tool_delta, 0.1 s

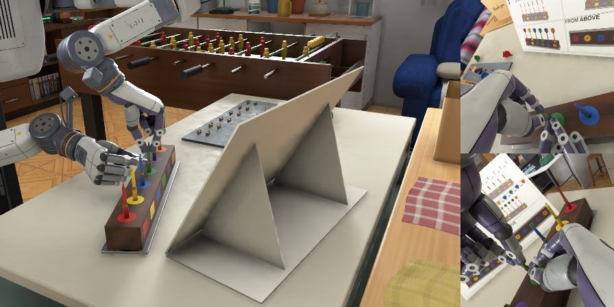R -183 374 822, 94 28 18, 18 0 -98, 0, tips 14 41 123, 17 49 125, 7 44 67, -10 42 59, -22 41 54. L -169 340 829, 2 100 0, -96 2 -26, 0, tips 14 -39 125, 16 -55 125, 6 -44 71, -10 -40 63, -21 -40 57. Base. Camera 448, 0 40 92, 100 0 0

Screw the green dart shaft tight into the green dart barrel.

R500499503500500500501t501505498i501494498m500500500r500500499l500500499 L499497500500500546501t502487496i502511496m500500498r500500498l500499499
